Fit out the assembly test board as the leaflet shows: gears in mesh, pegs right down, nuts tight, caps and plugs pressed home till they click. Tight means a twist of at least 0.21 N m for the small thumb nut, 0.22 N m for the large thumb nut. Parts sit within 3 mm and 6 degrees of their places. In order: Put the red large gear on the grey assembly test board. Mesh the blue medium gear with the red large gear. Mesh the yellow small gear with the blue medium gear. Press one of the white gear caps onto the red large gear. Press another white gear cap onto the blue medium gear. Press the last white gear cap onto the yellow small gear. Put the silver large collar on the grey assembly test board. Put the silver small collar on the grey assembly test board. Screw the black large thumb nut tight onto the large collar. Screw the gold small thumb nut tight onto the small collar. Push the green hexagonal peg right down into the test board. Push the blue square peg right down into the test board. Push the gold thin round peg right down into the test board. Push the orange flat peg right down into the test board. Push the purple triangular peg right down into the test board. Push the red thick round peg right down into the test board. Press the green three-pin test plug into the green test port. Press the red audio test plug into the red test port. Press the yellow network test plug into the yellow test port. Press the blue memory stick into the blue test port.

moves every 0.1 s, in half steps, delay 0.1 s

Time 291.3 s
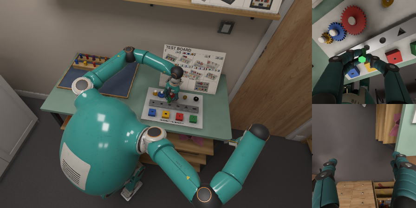C553 R595703331500600500517500599126t500425646i512574647m488574647e544659279 L531732438496600503578505437006t500511645i512488646m488488646e466674470

L500510500
L500504500
L500502500
hold
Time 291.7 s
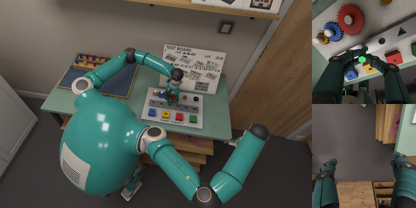C553 R595703331500600500517500599126t500425646i512574647m488574647e544659279 L532734438497600503578505437006t500511645i512488646m488488646e467675470

hold
L503502499
L504504500498502499500
L504506500498504499500
L506506501
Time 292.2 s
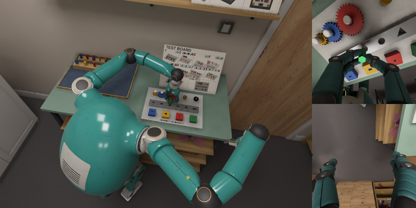C553 R595703331500600500517500599126t500425646i512574647m488574647e544659279 L532735438497600503577504437006t500511645i512488646m488488646e468676470

L505506498500502500500
L503506499
L500510500
L500512500
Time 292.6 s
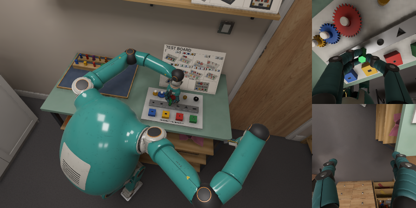C553 R595703331500600500517500599126t500425646i512574647m488574647e544659279 L533736437497600503576504435006t500511645i512488646m488488646e468677470

hold
hold
hold
L500508500
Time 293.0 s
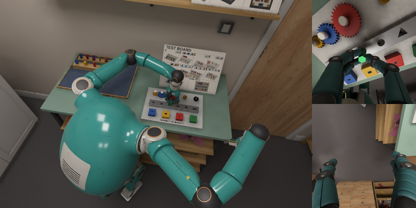C553 R595703331500600500517500599126t500425646i512574647m488574647e544659279 L533738437497600503576504435006t500511645i512488646m488488646e468678470

L500516500
L500520500
L500518500
hold
